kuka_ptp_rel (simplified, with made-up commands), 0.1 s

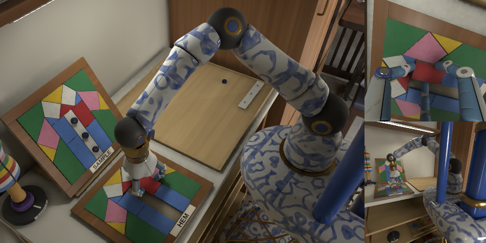R joints -17 51 53 96 -52 65 -87, 375 361 30, 6 -12 -99, -99 7 -7, 49, tips 0 -32 146, 28 16 146, -29 16 146. Torso joints 528. Base. Camera -59 680 845, 46 -51 -73, -75 -66 -1

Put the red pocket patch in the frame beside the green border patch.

GRIP(50.0)
SET_thumb({thumb_x 0.0, thumb_y -1.2, thumb_z 0.0})
SET_index({index_x 1.5, index_y 0.5, index_z 0.0})
SET_middle({middle_x -1.7, middle_y 1.1, middle_z 0.0})
